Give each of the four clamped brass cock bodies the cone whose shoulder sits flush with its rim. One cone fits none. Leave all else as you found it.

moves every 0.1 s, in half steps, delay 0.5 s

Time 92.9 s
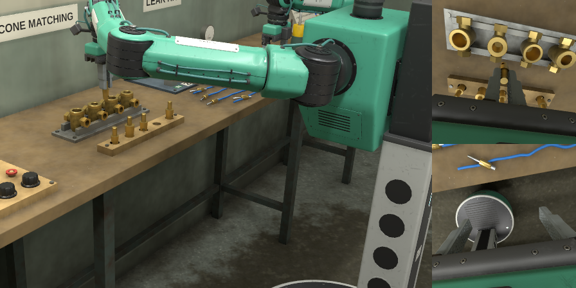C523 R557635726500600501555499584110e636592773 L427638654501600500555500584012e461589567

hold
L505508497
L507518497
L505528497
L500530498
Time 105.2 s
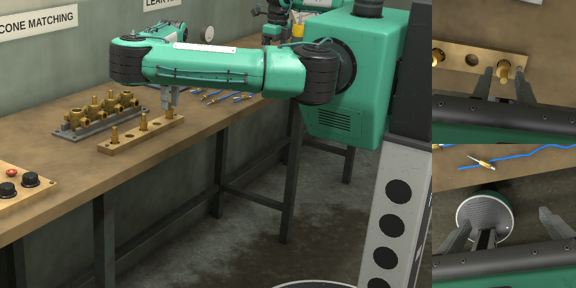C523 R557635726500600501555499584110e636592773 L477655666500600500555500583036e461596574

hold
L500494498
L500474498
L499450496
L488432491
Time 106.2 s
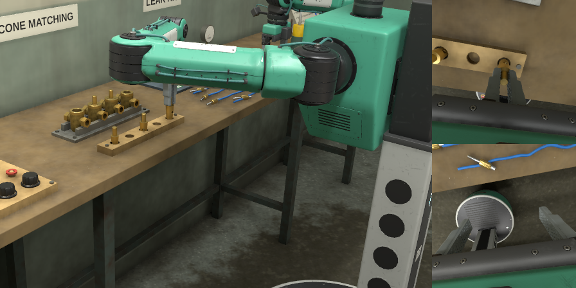C523 R557635726500600501555499584110e636592773 L476649665500600500555500584012e461592573

L396486453
L398488453
L398488455e502496484
L398490455e502494490
L401492456e501498496
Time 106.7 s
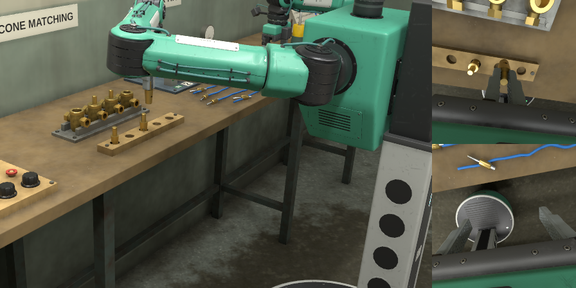C523 R557635726500600501555499584110e636592773 L453638656501600500555500584012e462588563

L409494460
L427496468
L452498478
L476498490
hold
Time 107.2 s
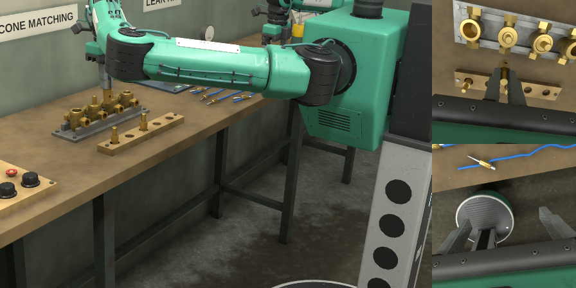C523 R557635726500600501555499584110e636593773 L429636645501600500555500584012e462588558

hold
L504496499
L502498499
L502508499
L504522499
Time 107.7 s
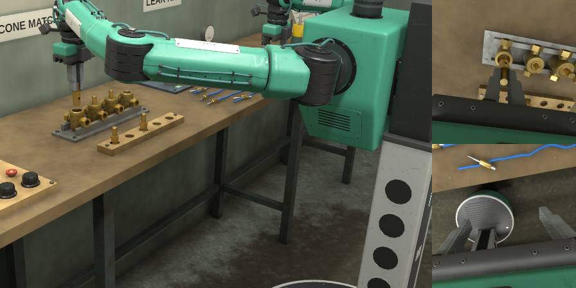C523 R557635726500600501555499584110e636592773 L414636639500600500555500584012e462589558

L504534499
L502540499
L500540498
L502536499e499510506
L502530499
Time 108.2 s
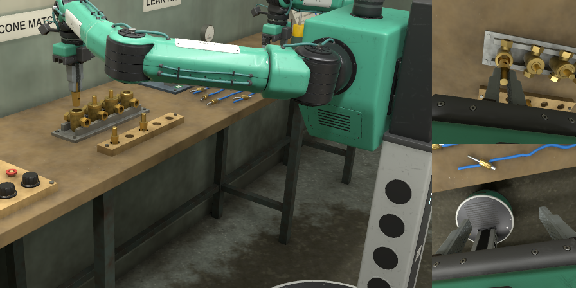C523 R557635726500600501555499584110e636592773 L415638639500600500555500584012e462590558

L502528499
L502530499
L502536499
L502546499
L502554499
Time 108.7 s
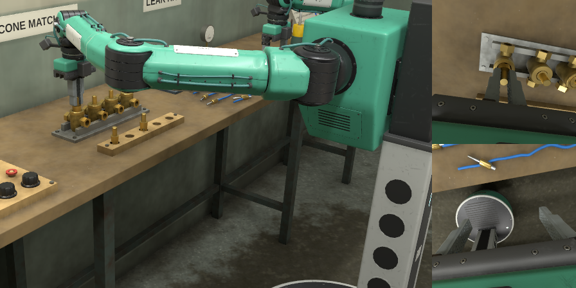C523 R557635726500600501555499584110e636592773 L415648639500600500555500584012e462594558

L502552499
L503548497
L503526497
L503506497
L502498499
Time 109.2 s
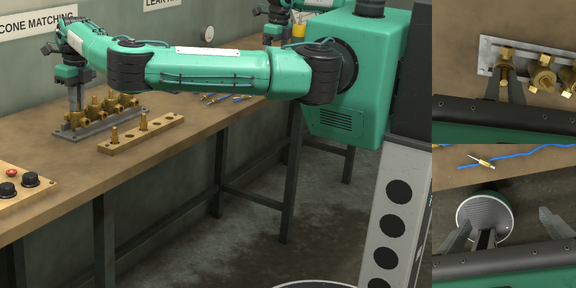C523 R557635726500600501555500584110e635592773 L415650639499600501555500584013e462595558

L502494499
hold
hold
hold
L502496499500500500515
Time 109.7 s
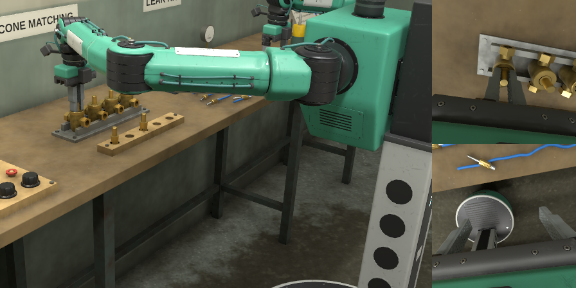C523 R556635726500600501555499584110e635592773 L415650639500600500555500584012e462595558

L504494499500500500524
L510484494
L518474486
L540476468e505488462
L565486450e512488433
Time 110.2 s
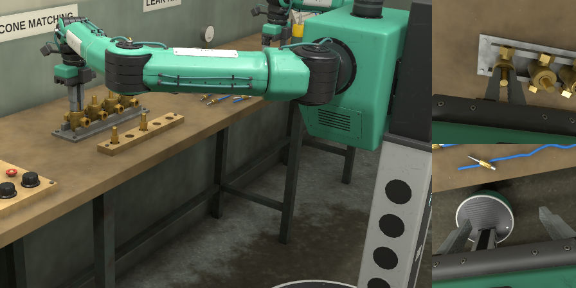C523 R557635726500600501555499584110e636592773 L415650639500600500555500584026e462595557

L579494436
L582500433
L577508434
L572512439
L557512450
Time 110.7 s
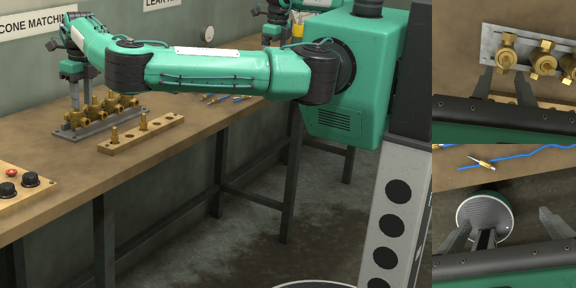C523 R557635726500600500555499584110e636592773 L423646633499600500555500584036e463593548

L541508465
L523504481
hold
hold
hold
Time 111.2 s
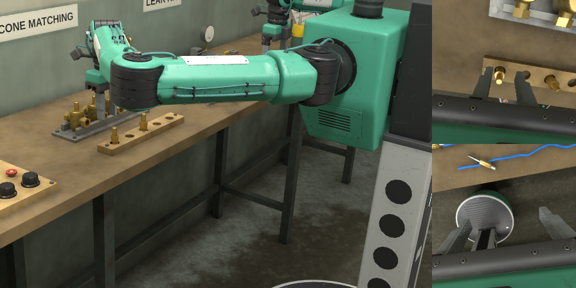C523 R557635726500600501555499584110e636592773 L441647618499600500555500583036e470594528

L502514499
L502528499
L502536499e500504502
L502532499
L502524499
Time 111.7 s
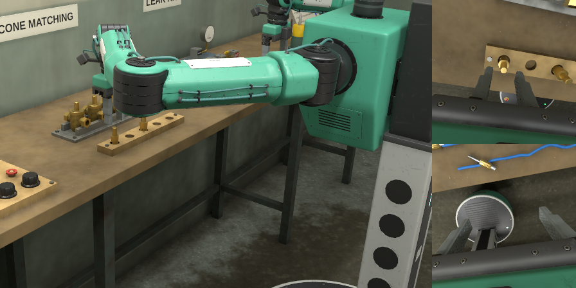C523 R557635726500600501555499584110e635592773 L444648615500600500555500584036e471595526

L502516499
hold
hold
L502498499500500500464
hold
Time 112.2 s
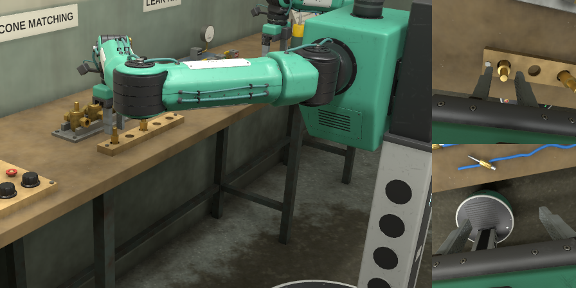C523 R557635726500600501555499584110e635592773 L444657615500600500555500584036e471596526

hold
hold
L500494500
L500476500
L501452502
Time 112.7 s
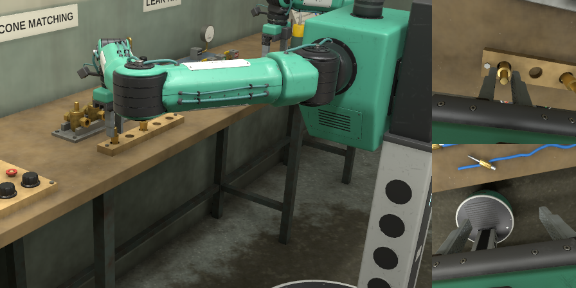C523 R557635726500600501555499584110e636592773 L444657615500600500555500584012e471597526

L503432515
L502426535
L502444568
L502468597e468484593
L502482612e468486608
L502484612e476484609
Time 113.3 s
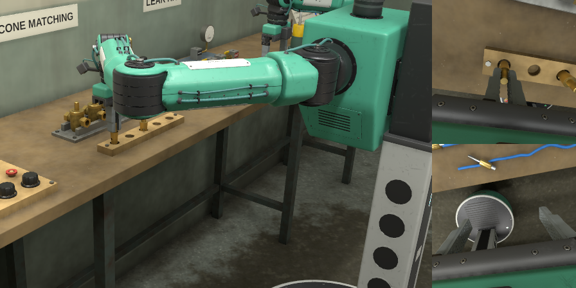C523 R557635726500600501555499584110e636592773 L444651616500600500555500584012e470595527

L502486612
L501484611
L502486612
L503492610
L501494607
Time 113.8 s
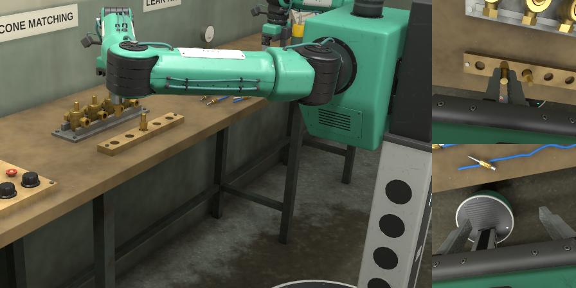C523 R557635726500600501555499584110e635592773 L444640638500600499555500584012e463590549

L501494599e512494606
L500498578e514496581
L500500553e512500562
L500502525
hold
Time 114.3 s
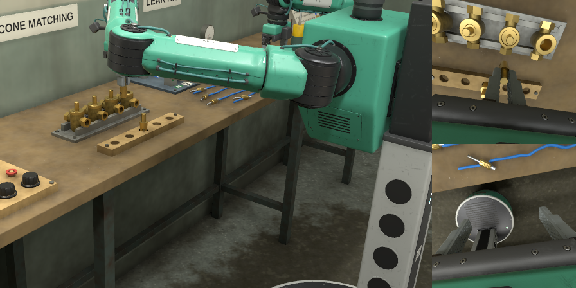C523 R557635726500600501555499584110e635593773 L444638667500600499555500584012e462589579

hold
hold
hold
hold
L499510496
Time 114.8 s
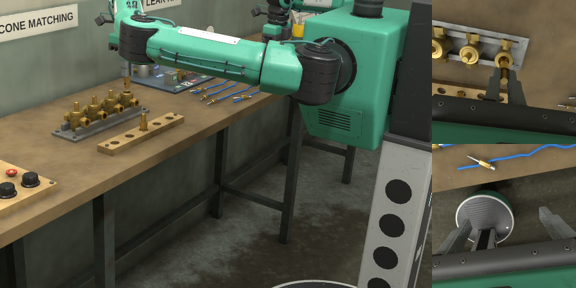C523 R557635726500600500555500584110e636592773 L444638683500600500555500584012e464588592

L499520496
L501530496
L500532498
L500534498
L501530496
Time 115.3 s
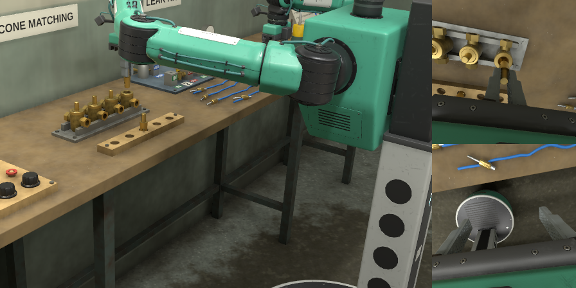C523 R557635726500600501555500584110e636592773 L444639683500600500555500584012e464588592

L501528496
L501528496
L500530498e501514502
L500540498e501518502
L500552498e501522504
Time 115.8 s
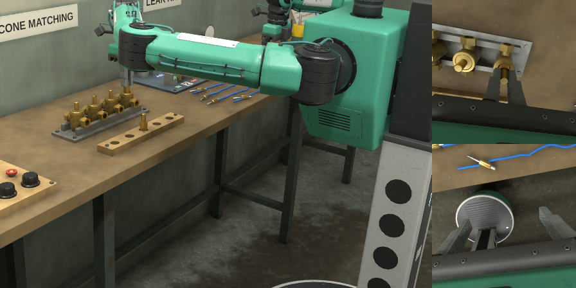C523 R557635726500600501555500584110e636592773 L443647683500600500555500584012e464593591

L501556496
L501552496
L501548496
L500528498
L500506498
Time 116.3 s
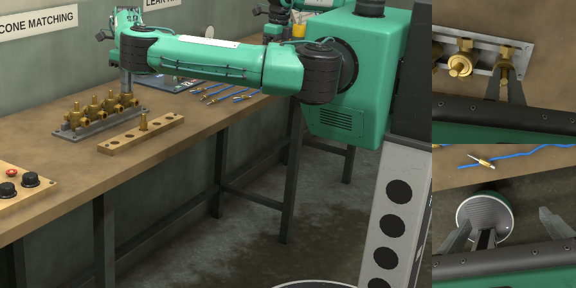C523 R557635726500600501555500584110e635592773 L444650683499600501555500584013e464595592

L500498498
L500494498
hold
hold
hold
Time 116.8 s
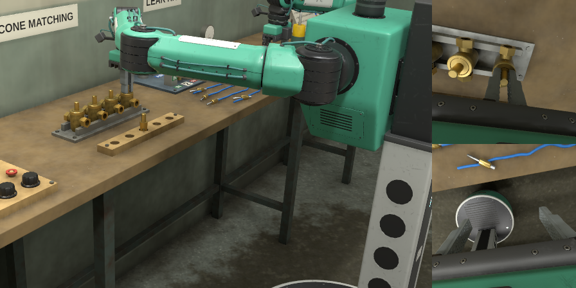C523 R557635726500600501555499584110e635592773 L444650683500600500555500584012e464595592

L500494498
L500494498500500500516
L500496498
L500494498500500500524
L501478496
L501452494
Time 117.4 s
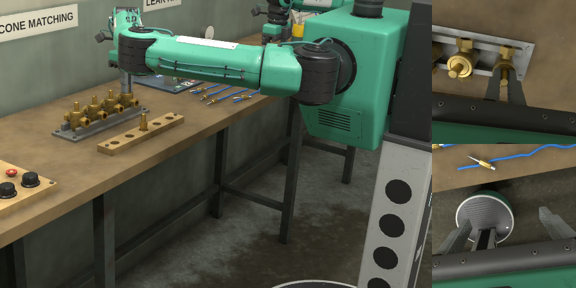C523 R557635726500600501555499584110e636592773 L444650683500600500555500583012e464595591

L502426482e500462492
L500412465500500500540
L495410452500500500540
L491418444500500500540
L490440448500500500534
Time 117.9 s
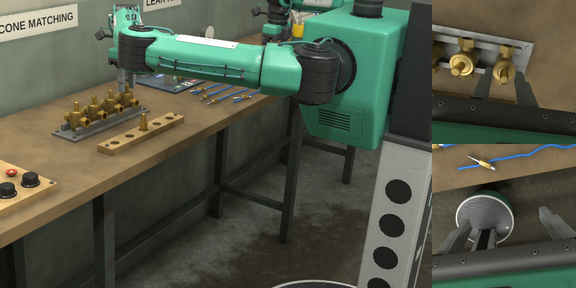C523 R557635726500600501555499584110e636592773 L443645683500600500555500583036e464592591

L494464457
L498484475
hold
hold
hold
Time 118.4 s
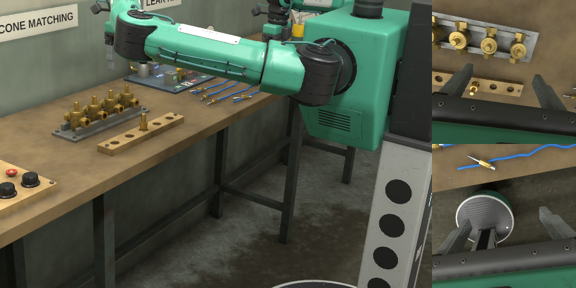C523 R557635726500600501555499584110e636592773 L442625671500600500555500583110e463583581

hold
hold
L501500496
hold
hold
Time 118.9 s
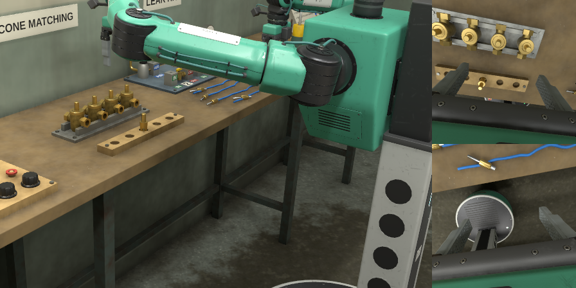C523 R557635726500600501555499584110e636592773 L442623668500600500555500583110e463582578

L500498498
hold
hold
hold
hold
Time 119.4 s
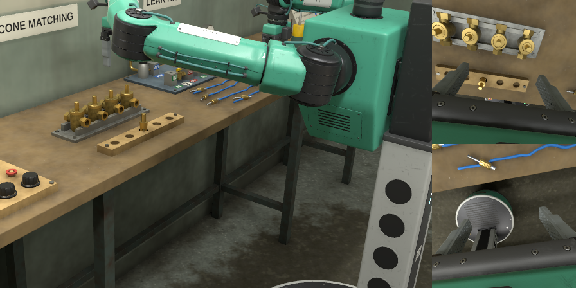C523 R557635726500600501555499584110e636592773 L442623668500600500555500583110e463582578

hold
hold
hold
hold
hold
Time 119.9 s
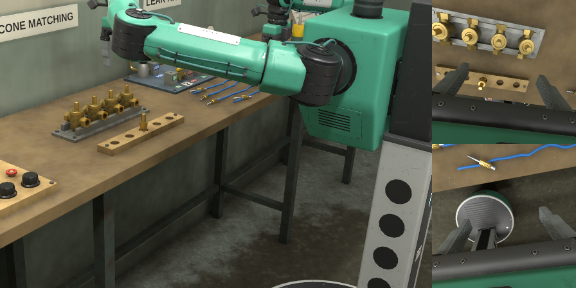C523 R557635726500600501555499584110e636592773 L441623668500600500555500583110e463582578

done
